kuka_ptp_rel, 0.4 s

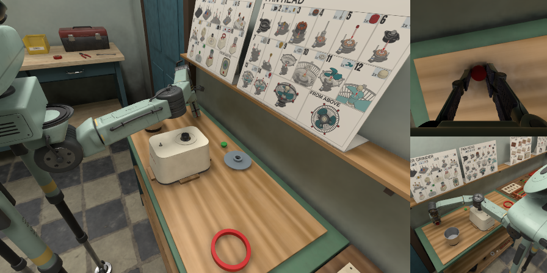R joints -2 98 -97 65 -95 83 78, 825 349 37, 27 -5 -96, -17 -98 0, 32. Torso joints 620. Base. Camera 365 -591 615, 40 71 -58, 88 -47 3

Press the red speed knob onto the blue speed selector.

PTP_REL {A1 0.57, A2 1.05, A3 0.57, A4 1.44, A5 0.60, A6 0.87, A7 0.69}
GRIP(23.4)
